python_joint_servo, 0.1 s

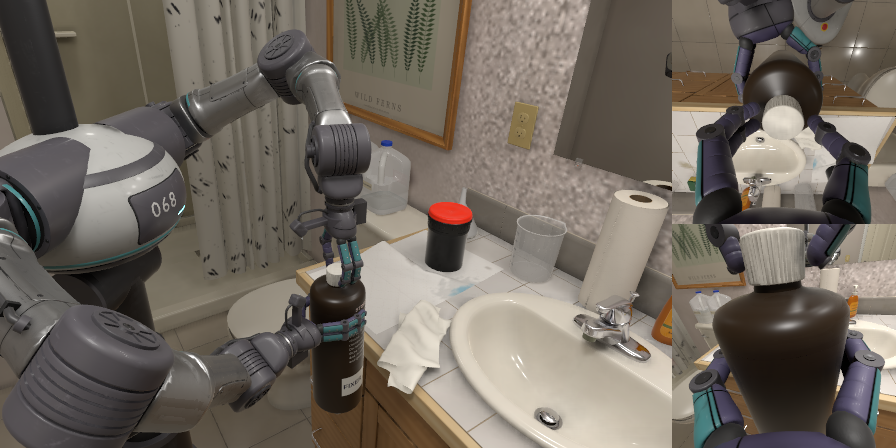R joints 86 28 47 108 106 -47 -118, 347 30 256, 47 88 0, 88 -47 0, 70, tips 0 -40 96, 8 41 97, -8 42 97. L joints 121 12 59 90 123 69 -165, 347 32 317, 0 0 -100, -67 75 0, 37, tips 0 25 96, 8 -24 97, -8 -24 97. Torso joints 461. Camera 456 -468 654, -19 87 -46, 97 22 1
right.servo_j([1.495, 0.496, 0.820, 1.877, 1.853, -0.829, -2.053])
right.gripper.move(0.070)
right.move_thumb(0.000, -0.040, 0.096)
right.move_index(0.008, 0.041, 0.097)
right.move_middle(-0.008, 0.042, 0.097)
left.servo_j([2.108, 0.210, 1.029, 1.566, 2.140, 1.211, -2.879])
left.gripper.move(0.037)
left.move_thumb(0.000, 0.025, 0.096)
left.move_index(0.008, -0.024, 0.097)
left.move_middle(-0.008, -0.024, 0.097)
torso.move(0.461)

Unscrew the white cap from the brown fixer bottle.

right.servo_j([1.499, 0.498, 0.820, 1.882, 1.857, -0.828, -2.056])
right.gripper.move(0.056)
right.move_thumb(0.000, 0.000, 0.089)
right.move_index(0.008, 0.003, 0.092)
right.move_middle(-0.008, 0.003, 0.092)
left.servo_j([2.109, 0.210, 1.029, 1.568, 2.140, 1.210, -2.877])
left.gripper.move(0.029)
left.move_thumb(0.000, 0.020, 0.096)
left.move_index(0.008, -0.019, 0.097)
left.move_middle(-0.008, -0.019, 0.097)
